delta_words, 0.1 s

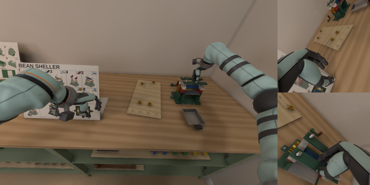R 374 308 513, 0 96 -27, 22 26 94, 10, tips 10 24 104, 20 45 105, 6 48 103. L -174 312 249, 0 100 0, -44 0 -90, 30, tips 12 -18 105, 20 -61 105, 5 -61 105. Base. Camera 474, 3 63 78, 100 -4 0

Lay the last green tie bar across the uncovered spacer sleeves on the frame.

R down 1 close 5t503503499i500507499m499506500 L right 0 tipaway 0 close 1t500499500i500500500m500500500 B500500500
